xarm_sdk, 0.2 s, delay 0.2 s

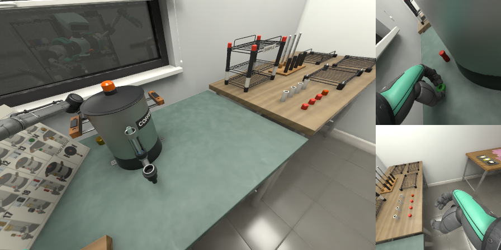R 622 -377 1135, 54 35 -77, 43 -90 -11, 35, tips 15 22 125, 24 71 126, 7 72 125, -10 40 66, -21 39 60. L 570 557 764, 2 -5 -100, -83 55 -4, 18, tips 16 -32 123, 24 -64 125, 5 -67 125, -10 -40 62, -21 -39 56. Base. Head 20 24. Camera 208 31 1179, 71 31 -63, 33 -94 -9
right.set_servo_cartesian([622.2, -377.1, 1134.8, -171.8, -39.1, 20.3])
right.set_gripper_position(307)
right.move_thumb(14.7, 21.7, 124.7)
right.move_index(24.0, 71.2, 125.5)
right.move_middle(6.6, 71.6, 125.2)
right.move_ring(-9.7, 40.1, 66.0)
right.move_little(-21.1, 38.8, 59.5)
left.set_servo_cartesian([570.0, 556.6, 764.1, -177.5, -1.6, -123.5])
left.set_gripper_position(164)
left.move_thumb(15.7, -31.9, 123.4)
left.move_index(23.8, -63.9, 124.8)
left.move_middle(5.1, -66.9, 125.2)
left.move_ring(-9.5, -40.1, 62.0)
left.move_little(-21.1, -39.2, 55.6)
base.move(0.0, 0.0, 0.0)
head.move(20.0, 24.3)

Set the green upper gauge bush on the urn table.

right.set_servo_cartesian([622.8, -376.7, 1135.0, -171.8, -39.1, 20.3])
right.move_thumb(14.8, 21.8, 124.7)
right.move_index(24.0, 71.4, 125.6)
right.move_middle(6.5, 71.6, 125.1)
right.move_ring(-10.2, 40.6, 65.6)
right.move_little(-20.9, 38.8, 59.6)
left.set_servo_cartesian([569.7, 556.5, 757.3, -177.7, -1.6, -123.6])
left.set_gripper_position(228)
left.move_thumb(15.7, -28.4, 123.1)
left.move_index(24.0, -68.5, 124.8)
left.move_middle(5.2, -71.4, 125.0)
left.move_ring(-9.6, -40.4, 62.0)
left.move_little(-21.1, -39.2, 57.0)
base.move(0.1, 0.1, 0.0)
